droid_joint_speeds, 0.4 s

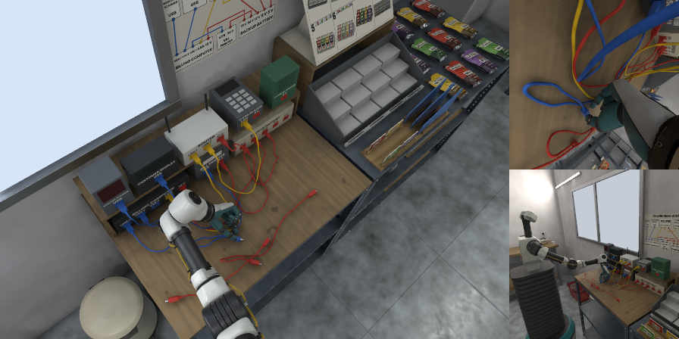R joints 51 11 40 -30 -102 16, 490 -433 850, -77 -15 -62, 52 -71 -48, 6, tips 15 31 124, 16 62 126, 6 44 74, -10 40 66, -21 39 59. Torso joints 332. Base. Camera 164 -166 1967, 36 -36 -86, -66 -75 5

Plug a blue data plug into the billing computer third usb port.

[-0.20, -0.05, 0.33, -0.14, -0.05, 0.06, 0.93, 0.000, 0.000, 0.000, -0.002, 0.001, 0.000, 0.000, 0.000, 0.000, 0.000, 0.000, 0.000, 0.000, 0.000, 0.000, 0.000, 0.000, 0.000, 0.000]
